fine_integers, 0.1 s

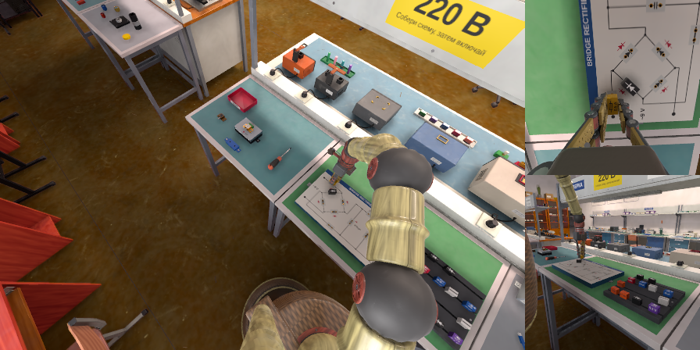R 572 435 73, -1 0 -100, -99 -16 1, 19. Base. Camera 16 251 1053, 26 37 -89, 82 -57 0
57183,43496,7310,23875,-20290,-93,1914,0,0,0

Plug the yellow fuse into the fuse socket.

57173,43432,6905,23871,-20288,-87,34,0,5,1
